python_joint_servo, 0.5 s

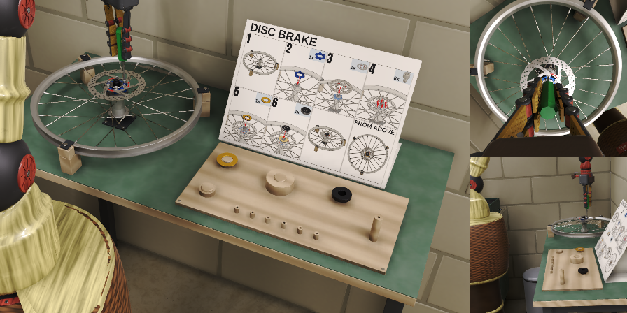R joints 3 26 26 74 0 55 40, 697 -28 196, 0 1 -100, -69 -73 0, 21. Torso joints 251. Base. Camera -619 -385 969, 78 4 -63, 9 -99 4
arm.servo_j([0.047, 0.453, 0.447, 1.283, 0.008, 0.953, 0.706])
arm.gripper.move(0.021)
torso.move(0.251)
base.move(0.000, 0.000, 0.000)

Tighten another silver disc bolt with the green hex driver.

arm.servo_j([0.044, 0.450, 0.450, 1.289, 0.002, 0.944, 1.941])
arm.gripper.move(0.012)
